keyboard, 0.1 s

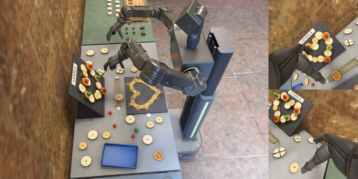R -126 1066 1246, 3 97 -25, -96 -4 -28, 81, tips 13 -11 103, 20 89 104, 5 90 105, -9 34 56, -18 32 50. L -108 978 889, 0 100 0, 100 0 8, 81, tips 13 11 103, 20 -89 104, 5 -90 105, -9 -34 55, -18 -33 50. Base. Camera 1259, 0 80 60, 100 -1 0

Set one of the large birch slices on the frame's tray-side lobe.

R> a7 f6 s7 i1 q1
